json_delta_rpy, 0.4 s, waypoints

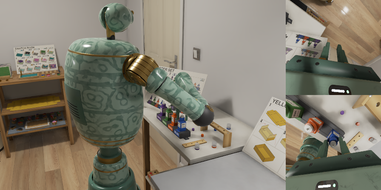R 378 -135 103, 1 2 -100, 56 -83 -1, 35. L 420 379 178, 0 -1 -100, -14 99 -1, 24. Base. Camera -541 -1064 691, 55 77 -33, 81 -59 -3

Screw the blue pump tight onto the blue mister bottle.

{"right": {"position": {"x": 0.0, "y": 0.2, "z": 0.4}, "rotation": {"roll": -0.5, "pitch": 0.1, "yaw": 2.1}, "grip": 0.00}, "left": {"position": {"x": 0.1, "y": 0.2, "z": -0.5}}, "base": {"forward": 0.0, "left": -0.1, "turn_left": 0.0}}
